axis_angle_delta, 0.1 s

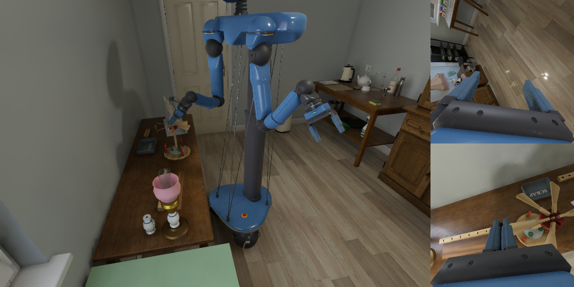R 462 -181 1094, 58 -35 -74, -52 -85 0, 7. L 67 649 1228, -2 68 -74, 17 -72 -67, 94. Base. Camera 881 1071 1668, -44 -74 -50, -84 54 -5

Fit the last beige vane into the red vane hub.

right position: 0.1 -0.1 0.0; rotation: 0.86 0.49 0.12 0.1; gripper: 0.0
left position: 0.1 -0.1 0.0; rotation: 0.67 0.73 0.15 0.1
base: -0.8 -4.5 4.0
